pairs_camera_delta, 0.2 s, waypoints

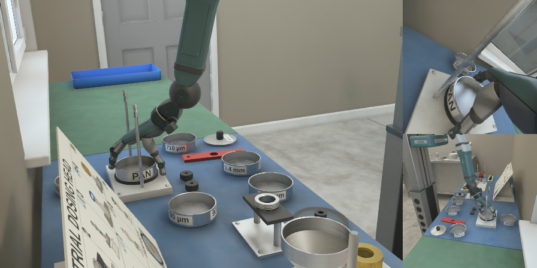R -162 89 1129, -5 94 33, -98 -11 19, 96, tips 15 -19 119, 21 113 120, 5 113 122. Base. Camera 494, -4 -94 -33

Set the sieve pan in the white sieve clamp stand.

position x=+0 y=-9 z=-3 thumb thumb_x=-2 thumb_y=-5 thumb_z=-3 index index_x=+0 index_y=+7 index_z=-5 middle middle_x=+0 middle_y=+5 middle_z=-4
